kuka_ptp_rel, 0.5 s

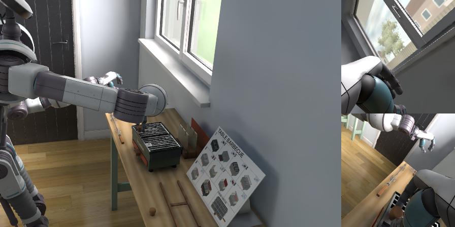R joints 91 37 -103 95 112 -45 -51, 618 -9 160, -1 1 -100, -9 100 1, 13, tips 19 35 153, 24 81 154, 9 56 87. L joints 4 26 9 111 -31 -44 56, 649 550 184, 60 41 -69, -56 -40 -73, 24, tips 22 -36 153, 30 -80 155, 6 -81 155. Torso joints 561. Base. Camera 43 -1601 1053, 38 82 -43, 92 -39 7

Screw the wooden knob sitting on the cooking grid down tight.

R: PTP_REL {A1 -0.03, A2 -0.02, A3 0.02, A4 -0.09, A5 0.05, A6 -0.04, A7 -0.07}
R: GRIP(9.2)
R: SET_thumb({thumb_x -18.8, thumb_y 4.1, thumb_z 0.6})
R: SET_index({index_x 16.9, index_y -4.2, index_z 0.0})
L: PTP_REL {A1 0.06, A2 0.00, A3 -0.04, A4 -0.05, A5 -0.01, A6 -0.01, A7 -0.01}
